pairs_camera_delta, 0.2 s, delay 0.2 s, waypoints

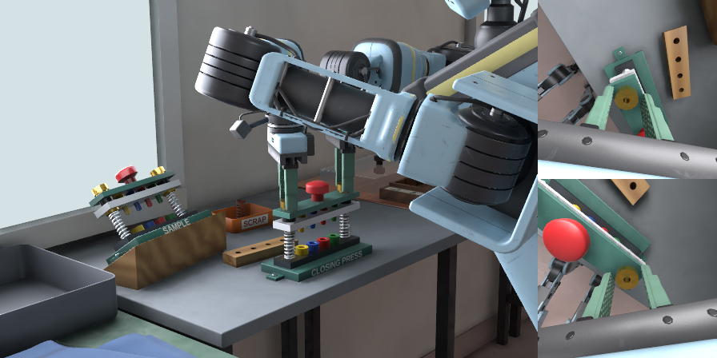R 140 7 1621, 1 98 22, -16 -21 96, 38. L 34 35 1511, 4 97 23, -18 -22 96, 38. Base. Camera 518, -2 -97 -23

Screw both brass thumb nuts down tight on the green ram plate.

R: position x=+0 y=-1 z=+0 rotation rx=+0.2 ry=+7.9 rz=+1.9 grip=-38 | L: rotation rx=+0.2 ry=+8.2 rz=+2.0 grip=-38 | base forward=+0 left=+0 turn_left=+0.0
